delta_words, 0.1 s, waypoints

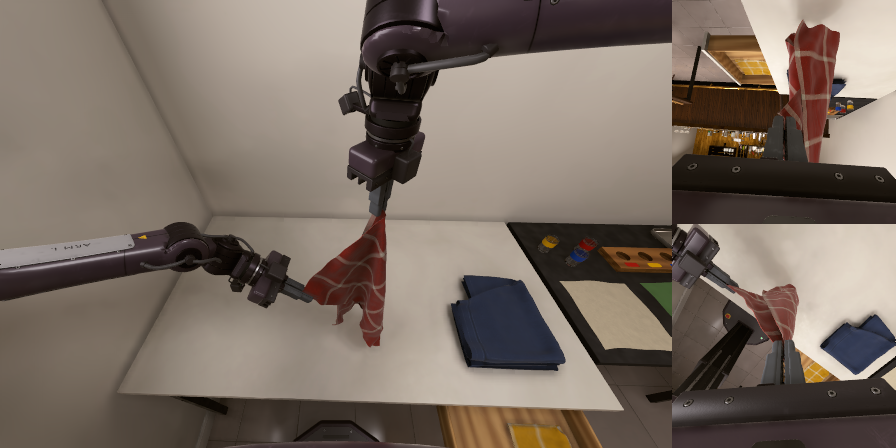R 72 275 307, 0 100 0, 74 0 67, 2. L -66 519 269, 82 56 -15, 17 1 98, 2. Base. Head 0 46. Camera 1646, 0 72 69, 100 0 0

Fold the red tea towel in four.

R right 8 down 1 near 2 cw 16 open 2 L left 12 up 11 away 3 tipaway 1 ccw 1 tipleft 4 open 1 B500500500 E500505
